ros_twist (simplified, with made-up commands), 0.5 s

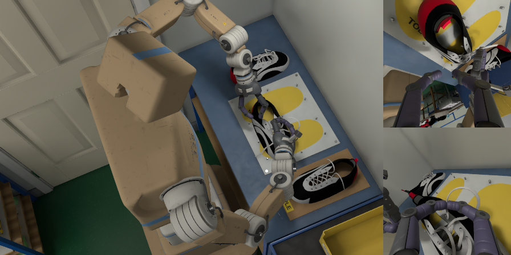R 457 42 89, 46 81 -36, 58 -58 -57, 0, tips 0 -7 131, 0 5 131. L 363 92 123, 0 -55 -83, 79 -52 34, 20, tips 0 18 146, 0 -18 146. Base. Camera 51 -580 1660, 5 43 -90, 92 -37 -12

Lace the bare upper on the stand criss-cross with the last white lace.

right_twist: {linear: {x: -0.003, y: 0.000, z: -0.022}, angular: {x: 0.05, y: 0.42, z: -0.02}}
right_gripper: {position: 0.000}
right_thumb: {thumb_x: 0.000, thumb_y: 0.000, thumb_z: 0.000}
right_index: {index_x: 0.000, index_y: 0.000, index_z: 0.000}
left_twist: {linear: {x: 0.000, y: 0.000, z: 0.000}, angular: {x: 0.00, y: 0.00, z: 0.00}}
left_gripper: {position: 0.020}
left_thumb: {thumb_x: 0.000, thumb_y: 0.000, thumb_z: 0.000}
left_index: {index_x: 0.000, index_y: 0.000, index_z: 0.000}
cmd_vel: {linear: {x: 0.000, y: 0.000}, angular: {z: 0.000}}
